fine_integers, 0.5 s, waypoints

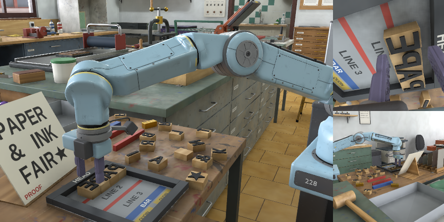R 665 -358 54, -1 0 -100, 11 -99 0, 44. Base. Camera 1044 132 388, -74 -60 -30, -63 78 0
66500,-35807,5407,-31352,-1781,123,4412,0,0,0

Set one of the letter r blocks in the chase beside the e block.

58981,-39498,6664,-28615,11307,2082,5307,-10,1,0
